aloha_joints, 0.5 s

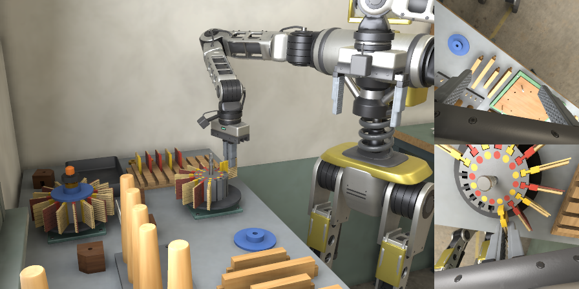R joints 92 78 -117 135 -107 72 61, 281 -283 114, -1 1 -100, -2 -100 -1, 6. L joints 118 46 -94 113 -66 97 -112, 369 164 362, 0 0 -100, 0 100 0, 110. Torso joints 490. Base. Camera 1144 577 585, -65 -69 -32, -73 69 0
[2.065, 0.800, -1.646, 1.976, -1.144, 1.691, -1.951, 1.00, 1.607, 1.363, -2.047, 2.353, -1.875, 1.257, 1.060, 0.05, 0.490, 0.000, 0.000, 0.000]

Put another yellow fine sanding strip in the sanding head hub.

[2.065, 0.799, -1.647, 1.974, -1.144, 1.691, -1.952, 1.00, 1.535, 1.326, -2.076, 2.311, -1.951, 1.187, 1.086, 0.00, 0.490, 0.000, 0.000, 0.000]
